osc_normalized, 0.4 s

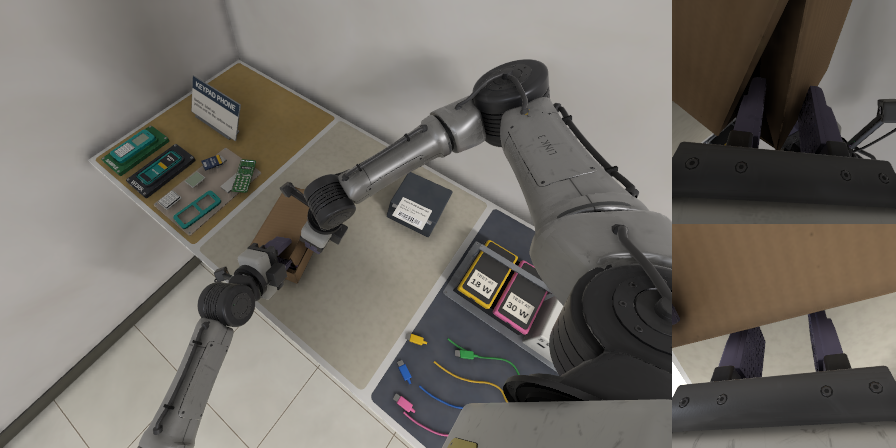R 434 -287 81, 17 2 -99, 15 -99 0, 40. L 471 -211 93, 14 -90 -42, 42 -33 84, 32. Base. Head -52 61. Camera 201 -52 735, 30 -38 -87, -78 -62 0

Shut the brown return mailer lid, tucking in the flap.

[-0.101, -0.186, 0.085, 0.000, 0.000, 0.000, 0.14, 0.010, 0.030, 0.029, 0.617, 0.095, -0.273, 0.16, 0.000, 0.000, 0.000, 0.000, 0.000]
